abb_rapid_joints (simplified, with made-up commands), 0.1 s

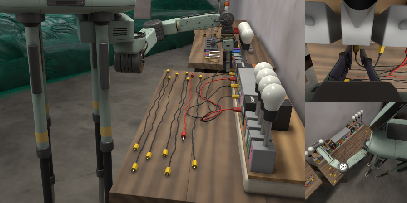R joints -64 98 79 90 -98 -95 -5, 765 167 100, 10 -4 -99, -38 -92 0, 21. Torso joints 591. Base. Camera -55 -1389 588, 25 90 -37, 97 -26 2
MoveAbsJ [-64.4,98.2,78.5,89.9,-97.6,-95.2,-4.6], v10, fine, tool0;
g_MoveTo 21.5;
Set_torso [591.3];
Set_base [0.0,0.0,0.0];

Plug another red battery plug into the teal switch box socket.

MoveAbsJ [-64.4,99.4,77.0,89.1,-98.6,-96.8,-4.5], v100, fine, tool0;
Set_base [0.2,0.0,0.0];
